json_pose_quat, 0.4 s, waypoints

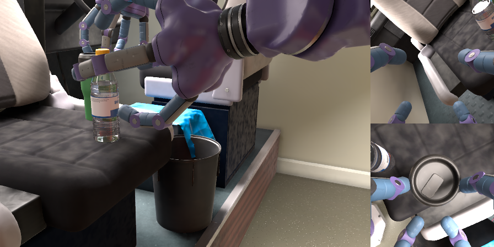R 794 13 591, 21 19 -96, 23 -96 -15, 69, tips 0 -56 179, 60 6 178, 0 33 173, -32 0 173. L 587 388 630, 93 -23 -29, -25 -97 -2, 109, tips 0 65 179, 65 0 179, 0 -64 179, -65 0 179. Camera 340 872 713, 27 -91 -30, -96 -29 1
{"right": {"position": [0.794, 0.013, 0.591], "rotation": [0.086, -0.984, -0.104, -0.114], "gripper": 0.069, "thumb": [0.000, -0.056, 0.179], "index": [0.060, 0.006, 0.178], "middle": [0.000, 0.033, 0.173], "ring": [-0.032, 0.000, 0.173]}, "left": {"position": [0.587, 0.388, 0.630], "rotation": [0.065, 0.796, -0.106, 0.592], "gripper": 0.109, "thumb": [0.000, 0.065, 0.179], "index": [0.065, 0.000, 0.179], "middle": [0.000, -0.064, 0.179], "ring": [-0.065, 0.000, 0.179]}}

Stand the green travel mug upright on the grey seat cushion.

{"right": {"position": [0.796, 0.014, 0.586], "rotation": [0.089, -0.984, -0.104, -0.117], "gripper": 0.054, "thumb": [0.000, -0.042, 0.175], "index": [0.040, -0.009, 0.173], "middle": [0.000, 0.032, 0.173]}, "left": {"gripper": 0.110, "index": [0.064, 0.000, 0.179], "ring": [-0.065, -0.001, 0.179]}}
